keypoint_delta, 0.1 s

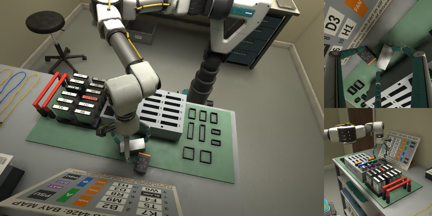R -58 632 226, 3 99 -14, -5 14 99, 104, tips 0 -54 200, 47 27 200, -57 33 200. Base. Camera 1538, 8 83 55, 100 -10 0

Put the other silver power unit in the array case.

R486497500445510532547493493t500512500i490494500m498501500 B500500500
